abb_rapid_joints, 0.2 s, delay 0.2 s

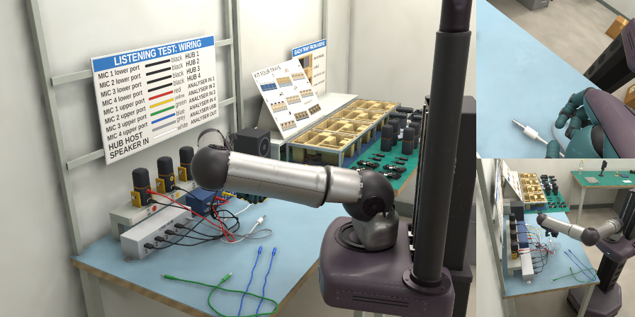R joints -17 76 -81 89 42 88 123, 403 -274 84, 6 -20 -98, -99 9 -7, 8, tips 18 30 106, 18 64 108, 6 43 74, -10 40 66, -22 39 60. Torso joints 626. Base. Camera 62 1009 729, 26 -90 -35, -96 -27 -4
MoveAbsJ [-16.6,75.8,-80.5,88.8,41.6,87.7,122.7], vmax, fine, tool0;
g_MoveTo 8.1;
Set_thumb [17.6,30.4,106.4];
Set_index [17.8,63.7,107.5];
Set_middle [6.4,43.4,74.2];
Set_ring [-9.9,40.0,66.4];
Set_little [-21.7,38.7,59.6];
Set_torso [625.8];
Set_base [0.0,0.0,0.0];

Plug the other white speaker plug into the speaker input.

MoveAbsJ [-16.7,79.3,-76.8,89.7,46.0,87.5,128.0], vmax, fine, tool0;
g_MoveTo 8.3;
Set_thumb [17.6,30.1,106.4];
Set_middle [6.3,43.4,74.3];
Set_little [-21.5,39.2,59.5];
Set_base [0.1,-0.1,0.0];
